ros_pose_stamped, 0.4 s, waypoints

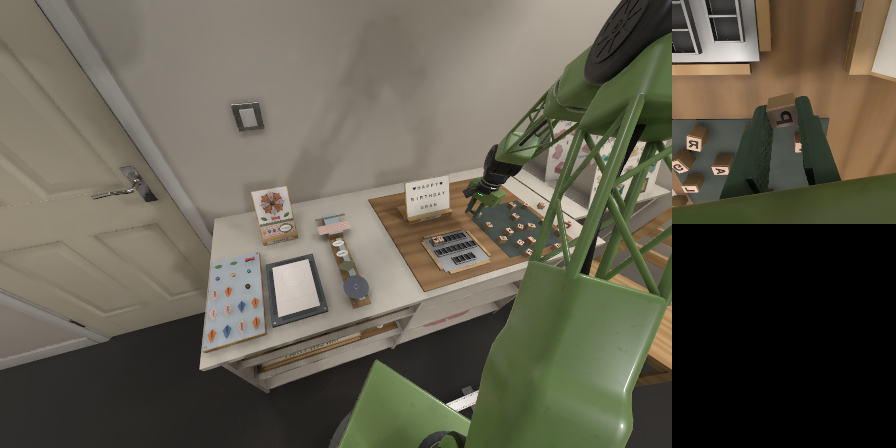R 832 113 66, 0 0 -100, 47 89 0, 23. Base. Camera 8 236 687, 59 36 -73, 52 -85 0
pose: {position: {x: 0.8319, y: 0.1132, z: 0.0661}, orientation: {x: 0.240, y: 0.971, z: 0.001, w: 0.002}}
gripper: {position: 0.0228}
base: {forward: 0.0000, left: 0.0000, turn_left: 0.000}

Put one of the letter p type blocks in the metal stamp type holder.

pose: {position: {x: 0.7280, y: 0.1535, z: 0.0637}, orientation: {x: 0.328, y: 0.945, z: 0.001, w: 0.001}}
gripper: {position: 0.0000}
base: {forward: -0.0001, left: 0.0001, turn_left: 0.000}
